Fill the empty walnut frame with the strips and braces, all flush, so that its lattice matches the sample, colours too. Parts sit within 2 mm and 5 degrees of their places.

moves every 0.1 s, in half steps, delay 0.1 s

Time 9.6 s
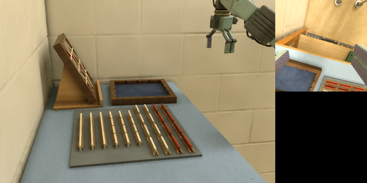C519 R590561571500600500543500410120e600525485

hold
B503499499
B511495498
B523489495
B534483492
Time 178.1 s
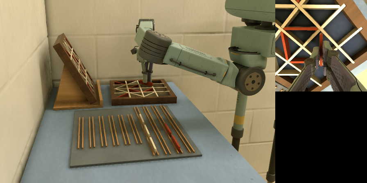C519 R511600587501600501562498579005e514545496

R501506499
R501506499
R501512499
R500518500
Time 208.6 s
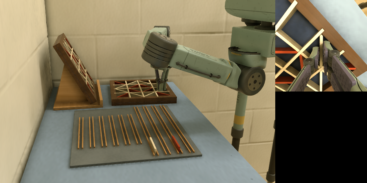C519 R527604573501600499578499438008e518544484

R499466484500498500500
R495460463500492500500
R492460432500486500500
R488466408500482500500
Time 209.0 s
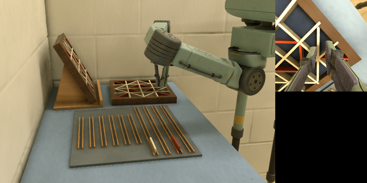C519 R527598569501600500580499441018e520542480

R487474395500480500500
R487480392500480500500
R488486394499480499500
R487490390499480499500
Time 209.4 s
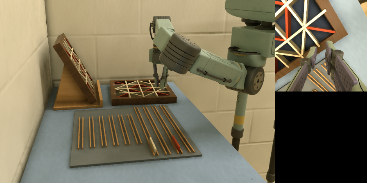C519 R524592544500600500589500454018e534543455

R486492391499480499500
R487494390497480500500
R487496390497478500500
R487500390497478500500e600496439
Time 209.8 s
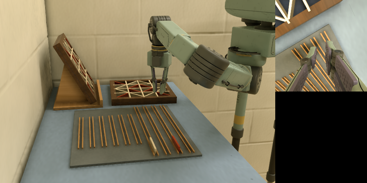C519 R521591522500600500595500468018e550549439

R486500391500478500500e604494446
R487500392499480501500e597500456
R486504391499480501500e599494464
R487506392497480500500e589492474
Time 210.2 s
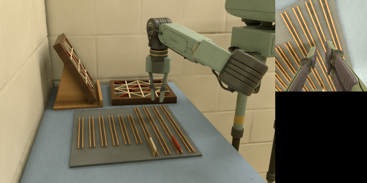C519 R518591499500600501598500482018e572548429

R488506391499480499500e577508478
R487506392500480500500
R486510394499480501500e565502489
R486512394497480500500e565484495
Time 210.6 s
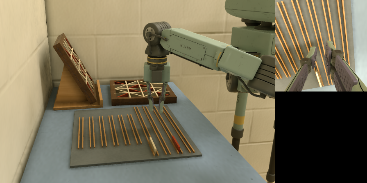C519 R515592477500600501600500497018e587550425

R487516392497478500500e555492496
R488518394499478501500
R488522411499482501500
R489522429499488501500
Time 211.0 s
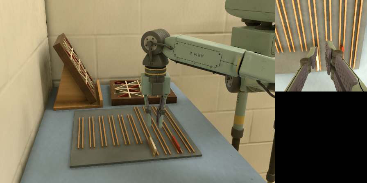C519 R513596456500600500599500511018e596551424

R493524450499492501500
R495522469499494501500
R497516486
R497510494499498499500
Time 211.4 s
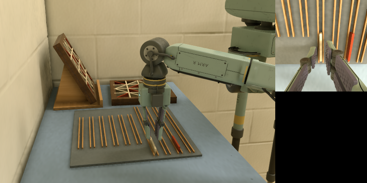C519 R512600448500600500599500516018e598554423

R500504500
hold
hold
hold
R500512500
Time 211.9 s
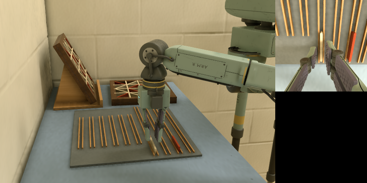C519 R512601448500600500599500516018e597554423

R500522500
R500522500
R501514499500500500482
R500508500
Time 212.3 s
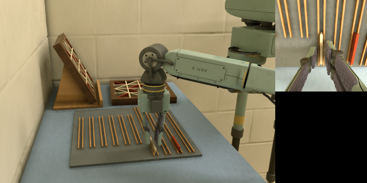C519 R512605448500600500599500516018e597556422

R500506500
hold
hold
R500492500
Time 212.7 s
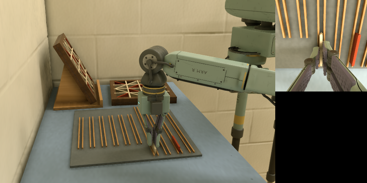C519 R512605448500600500599500516006e597556422

R500480503
R501464516500498500500
R505454534499496501500
R508454565500490500500
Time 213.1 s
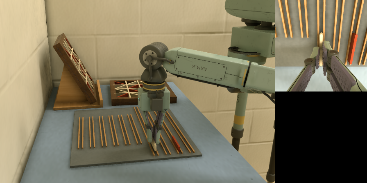C519 R512600450500600500599500517005e597552423

R508460591500486500500
R507468605500484500500
R510476608501484501500
R512480612503484500500
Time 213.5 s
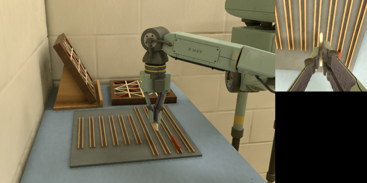C519 R514592469499600499596501526005e591544426

R510484613503484500500
R510488613501482499500e438480516
R510492610500482500500e425492518
R510494610501484501500e414504520
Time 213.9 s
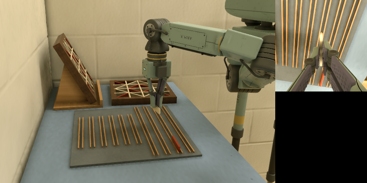C519 R516589492500600499592501538005e579539430

R510494610501484501500e415494530
R512496612503484500500e406498539
R510498610501482499500e398506544
R509500612501482499500e393510554
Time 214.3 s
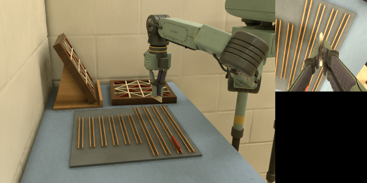C519 R519588515499600499587501549005e559538438

R509502612501484501500e393510565
R510502613501484501500e403500575
R510504610501484501500e409504581
R512506612501482501500e416500591
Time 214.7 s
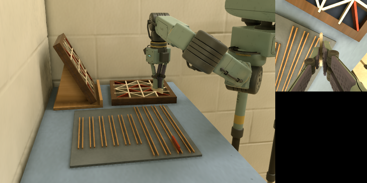C519 R521589538499600498581502559005e538538454

R510508610501482501500e418510597
R510508610501484501500e431500601
R510510613503484500500e437508607
R510514610501484501500e445512607
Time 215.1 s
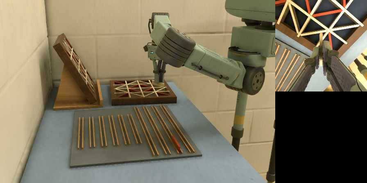C519 R523590561499600498573502568005e523539475

R510518608501484501500e456508607
R508520593501486501500e472500592
R506522575501488501500e477514573
R504522552503492500500e477534553
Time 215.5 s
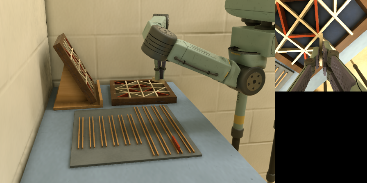C519 R526594582499600498565503576005e516541495

R501522533503494500500e483532534
R500516517
R500510506
hold
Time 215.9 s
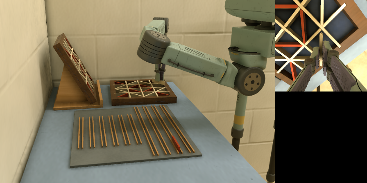C519 R526597588499600499562502578005e514545500

hold
hold
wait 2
R499506501497500500500
R497510503496500501500
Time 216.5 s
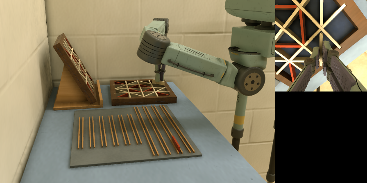C519 R526598588499600499562502578005e514545500

R499512501
R500510500
R501508499
R501508499
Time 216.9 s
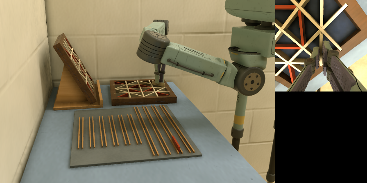C519 R526600588498600497562504578005e513545501

R500512500
R500516500
R500516500
R500514500
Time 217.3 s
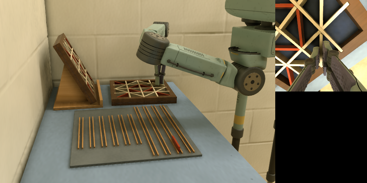C519 R526603588498600497562504578005e513547501

hold
hold
hold
R500502500500500500510
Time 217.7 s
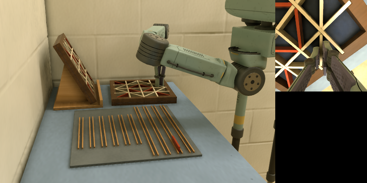C519 R526604588498600497562504578005e513547501

R500502500500500500503
hold
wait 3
R500490500
R500478497500500500510
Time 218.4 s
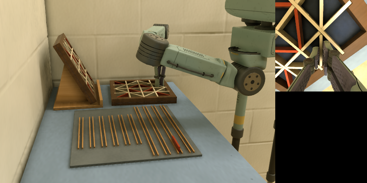C519 R526604588498600497562504578008e513547501

R500466483500502500500
R500462460500506500500
R502462431500510500500
R502466408500514500500
